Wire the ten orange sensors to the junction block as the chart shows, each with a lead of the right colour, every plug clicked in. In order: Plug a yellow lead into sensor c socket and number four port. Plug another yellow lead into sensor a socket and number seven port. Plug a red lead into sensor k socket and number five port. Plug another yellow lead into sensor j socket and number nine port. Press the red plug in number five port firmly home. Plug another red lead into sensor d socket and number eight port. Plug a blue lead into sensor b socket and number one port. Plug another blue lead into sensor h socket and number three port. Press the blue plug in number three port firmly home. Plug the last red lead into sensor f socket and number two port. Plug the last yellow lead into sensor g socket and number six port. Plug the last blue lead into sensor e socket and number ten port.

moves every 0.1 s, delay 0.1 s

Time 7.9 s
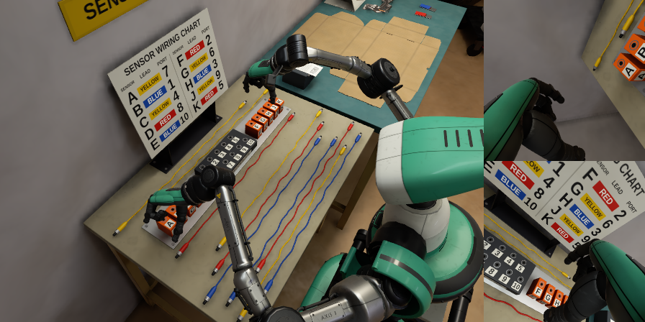C551 R511676459510599514416501554049t515503624i515590625m506544574r490540567l479539560e601663461 L446695352467578447584499446049t515497624i515410625m506456574r490460566l479461560e515677288

R488525545514500492500t500512500i500488500 L464506524t500488500i500512500e490494534
R488526546514500492500t500511500i500489500 L463506525t500489500i500511500e492494535
R488526546514500492500t500510500i500490500 L463506525t500490500i500511500
R488527546514500492500t500509500i500488500 L463509524t500491500i500512500
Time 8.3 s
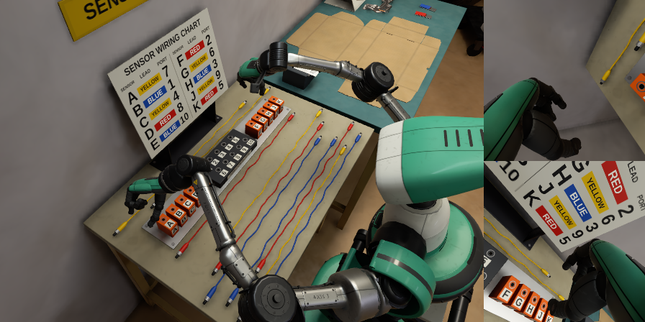C551 R507686478522592532416501555029t515516625i515577626m506544574r490540567l479539560e597667460 L431698361467578447584499446029t515484625i515423626m506456574r490460566l479461560e511675303

R488527545514500492500t500509500i500488500 L465514523t500491500i500512500
R488529544513500492500t500510500i500494500 L467520522t500491500i500506500
R492533541512500493500t500501499i500496499 L472527519t500498499i500504499
R496538536511500494500t501511497i502486496m500500498r500500498l500501498 L478533515t501488497i502514496m500500498r500500498l500500498
